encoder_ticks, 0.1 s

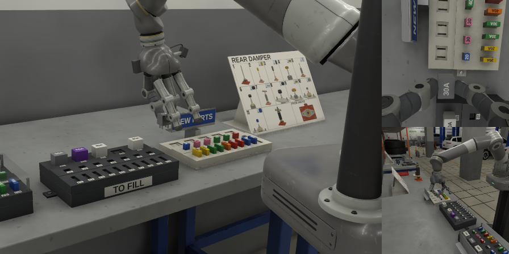R joints -50 54 -51 79 9 80 138, 670 168 980, 0 -18 -98, -95 -30 6, 16, tips 0 -20 175, 30 99 175, 0 20 178, -30 98 175. Torso joints 778. Camera -499 547 1317, 89 -35 -29, -35 -94 4
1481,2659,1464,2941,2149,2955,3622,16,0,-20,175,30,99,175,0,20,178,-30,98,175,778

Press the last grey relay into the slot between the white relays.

1431,2657,1459,2944,2143,2971,3660,1,0,14,157,30,98,175,0,-33,144,-30,94,176,778
